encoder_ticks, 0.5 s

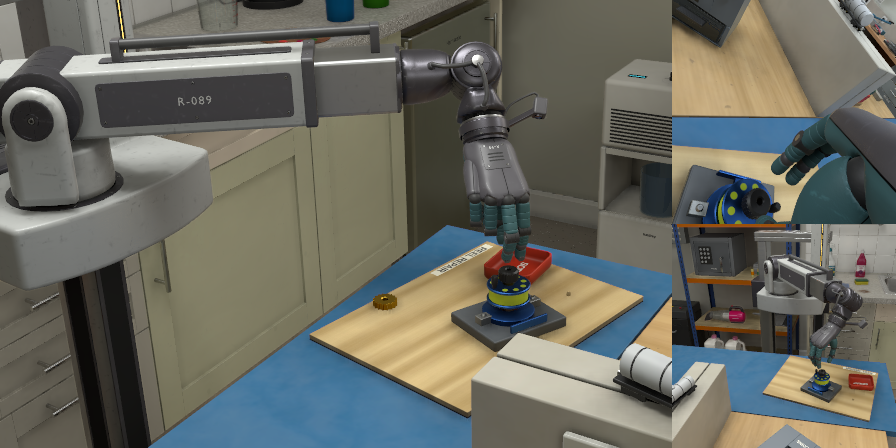R joints -39 90 90 -37 -85 83, 585 294 129, 0 0 -100, 73 -68 0, 36, tips 15 22 122, 24 73 123, 6 74 123, -9 32 78, -18 32 70. Torso joints 705. Camera 1248 -819 751, -59 69 -41, 77 63 -6
1606,3077,90,1629,1076,2997,36,15,22,122,24,73,123,6,74,123,-9,32,78,-18,32,70,705

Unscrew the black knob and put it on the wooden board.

1618,3067,75,1638,1149,2914,36,15,22,122,24,74,123,6,74,123,-9,32,78,-18,33,71,705
